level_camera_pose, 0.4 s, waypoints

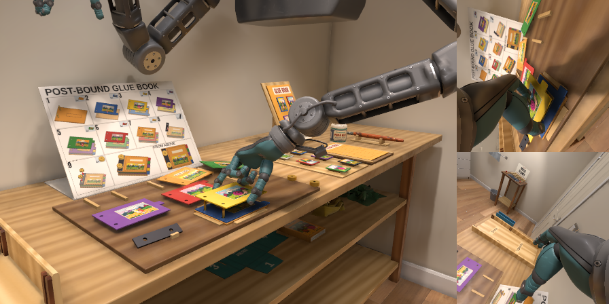R -331 -100 830, 0 100 0, -69 0 -73, 96, tips 15 -12 123, 21 106 124, 4 106 125, -13 107 122. L 26 284 751, -44 77 -46, 64 -9 -76, 53, tips 16 -11 125, 21 -42 64, 4 -117 124, -10 -41 66. Base. Camera 333, 0 24 97, 100 0 0
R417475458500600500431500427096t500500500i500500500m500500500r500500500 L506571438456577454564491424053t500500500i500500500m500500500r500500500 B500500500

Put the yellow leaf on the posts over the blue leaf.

L507573438456577454564491424039t500492500i499500500m500508502
